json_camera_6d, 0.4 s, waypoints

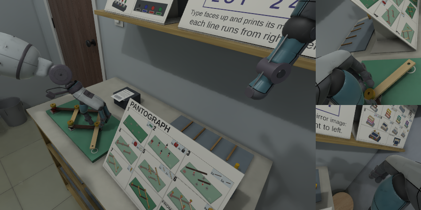R 187 -21 199, -5 82 57, 100 0 9, 119, tips 21 -14 152, 30 130 154, 6 130 155. L -286 79 794, -6 82 58, -100 -8 1, 28, tips 21 -34 153, 34 -82 155, 9 -82 154. Base. Camera 609, 6 -81 -58
{"right": {"position": [0.187, -0.021, 0.199], "rotation": [-0.070, -0.575, 0.815, 0.996, 0.005, 0.088], "gripper": 0.119, "thumb": [0.021, -0.014, 0.152], "index": [0.030, 0.130, 0.154], "middle": [0.006, 0.130, 0.155]}, "left": {"position": [-0.286, 0.079, 0.794], "rotation": [-0.053, 0.574, -0.817, -0.997, -0.076, 0.012], "gripper": 0.028, "thumb": [0.021, -0.034, 0.153], "index": [0.034, -0.082, 0.155], "middle": [0.009, -0.082, 0.154]}, "base": [0.000, 0.000, 0.000]}

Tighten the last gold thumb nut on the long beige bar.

{"right": {"position": [0.187, -0.021, 0.198], "rotation": [-0.069, -0.575, 0.815, 0.996, 0.005, 0.088], "gripper": 0.119, "thumb": [0.021, -0.014, 0.152], "index": [0.030, 0.130, 0.154], "middle": [0.006, 0.130, 0.155]}, "left": {"position": [-0.286, 0.079, 0.794], "rotation": [-0.054, 0.574, -0.817, -0.997, -0.075, 0.013], "gripper": 0.018, "thumb": [0.021, -0.039, 0.153], "index": [0.034, -0.075, 0.154], "middle": [0.009, -0.078, 0.154]}, "base": [0.000, 0.000, 0.000]}
